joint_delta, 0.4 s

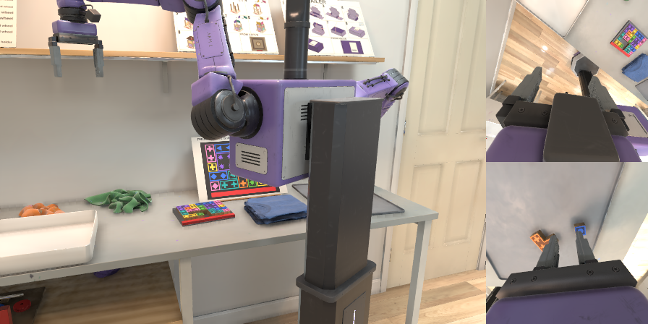R joints 38 111 94 86 103 55 -35, 219 -693 80, 0 1 -100, -25 -97 -1, 34. L joints 159 -16 -48 83 63 -114 -6, 442 408 539, 0 0 -100, 0 -100 0, 94. Torso joints 830. Base. Camera -539 753 526, 70 -67 -23, -69 -72 0

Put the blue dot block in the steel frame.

R521451447410543486432500 L500500500500500501500500 B500500500
